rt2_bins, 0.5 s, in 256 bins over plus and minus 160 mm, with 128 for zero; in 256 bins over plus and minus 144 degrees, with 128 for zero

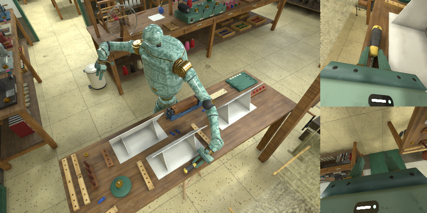R 460 -314 343, 45 -9 -89, 22 98 1, 58. L 414 647 29, 80 -21 -56, -26 -97 -1, 26. Base. Camera 943 910 1279, -45 -49 -74, -69 72 -6

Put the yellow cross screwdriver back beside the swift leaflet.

0 128 128 128 128 128 128 121 129 128 120 128 128 128 233 128 128 128
